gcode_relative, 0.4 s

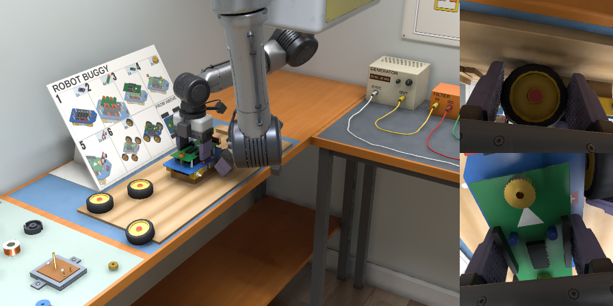R 340 -14 926, -1 0 -100, -100 1 1, 63. L 262 -66 886, 61 -1 -79, 2 100 0, 63. Base. Camera -602 1199 1672, 51 -74 -44, -83 -56 -1

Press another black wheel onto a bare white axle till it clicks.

T1 G91 G1 X0.0 Y0.0 Z0.0 A0.0 B0.0 C0.0 S47.7
T2 G91 G1 X0.0 Y0.0 Z0.0 A0.0 B0.0 C0.0 S81.4
